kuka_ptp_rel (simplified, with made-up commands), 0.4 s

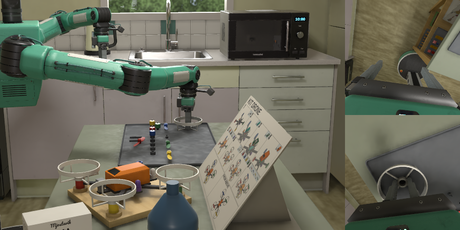R joints 80 22 -88 70 -98 85 69, 704 -123 808, -1 -1 -100, -35 -94 1, 28. L joints 108 65 -90 130 106 -97 66, 417 278 1023, 0 0 -100, 0 -100 0, 110. Torso joints 562. Base. Camera 158 -2013 1341, 24 94 -24, 97 -25 -1

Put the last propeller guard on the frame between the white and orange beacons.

R: PTP_REL {A1 2.95, A2 1.50, A3 1.36, A4 2.60, A5 1.80, A6 3.38, A7 0.80}
R: GRIP(17.6)
